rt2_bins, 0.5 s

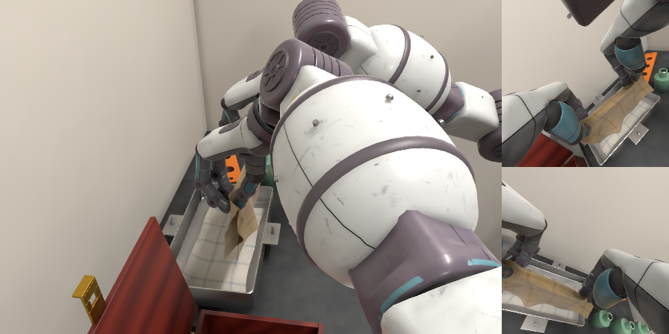R 808 -149 203, -1 1 -100, 100 -7 -1, 0, tips 7 59 149, 26 59 153, 5 80 153. L 783 9 204, -1 -1 -100, -99 13 1, 0, tips 23 -54 151, 29 -71 155, 6 -69 152. Base. Camera 590 493 622, 27 -78 -57, -95 -30 -3

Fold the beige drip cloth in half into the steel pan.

0 128 128 86 128 128 128 255 128 128 128 128 128 128 128 128 128 127 128 86 128 128 128 254 128 128 128 128 128 128 128 128 128 128 128 128
